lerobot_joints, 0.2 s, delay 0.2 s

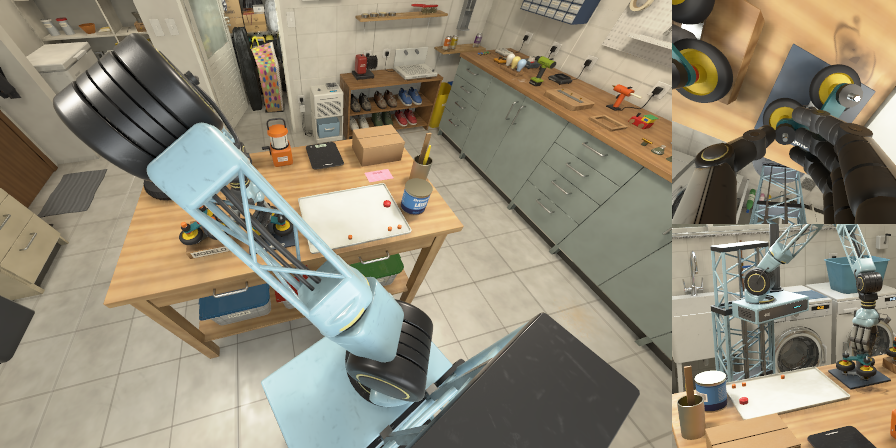R joints -35 39 -40 108 35 45 63, 690 58 995, 0 0 -100, 7 -100 0, 24, tips 0 -23 176, 30 19 178, 0 24 178, -30 19 178. Torso joints 563. Camera 4 159 1711, 54 -36 -76, -56 -83 0
{"j1.pos": -35.1, "j2.pos": 39.1, "j3.pos": -39.5, "j4.pos": 107.9, "j5.pos": 34.6, "j6.pos": 45.4, "j7.pos": 62.8, "grip.pos": 16, "thumb_x.pos": 0.0, "thumb_y.pos": -23.2, "thumb_z.pos": 175.6, "index_x.pos": 30.3, "index_y.pos": 18.9, "index_z.pos": 177.6, "middle_x.pos": 0.0, "middle_y.pos": 24.2, "middle_z.pos": 178.4, "ring_x.pos": -30.3, "ring_y.pos": 19.5, "ring_z.pos": 177.8, "t1.pos": 562.9}

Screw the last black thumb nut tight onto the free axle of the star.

{"j1.pos": -41.4, "j2.pos": 43.4, "j3.pos": -49.2, "j4.pos": 107.7, "j5.pos": 43.6, "j6.pos": 49.7, "j7.pos": 100.2, "grip.pos": 6, "thumb_x.pos": 0.0, "thumb_y.pos": -19.0, "thumb_z.pos": 174.6, "index_x.pos": 30.3, "index_y.pos": 17.7, "index_z.pos": 177.6, "middle_x.pos": 0.0, "middle_y.pos": 17.3, "middle_z.pos": 176.5, "ring_x.pos": -30.3, "ring_y.pos": 17.9, "ring_z.pos": 176.7, "t1.pos": 562.8}
